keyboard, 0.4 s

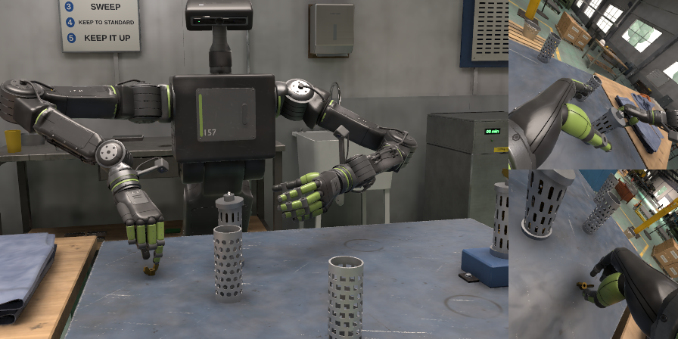R -216 352 994, 4 100 -5, 62 -6 -78, 15, tips 15 25 125, 15 68 126, 6 43 74, -10 40 66, -21 39 60. L 51 243 1053, -98 20 -5, -5 -1 100, 96, tips 15 12 123, 21 -106 124, 4 -106 125, -13 -107 122, -28 -104 102. Base. Camera 394, 0 18 98, 100 1 0

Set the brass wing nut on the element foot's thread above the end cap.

R> f2
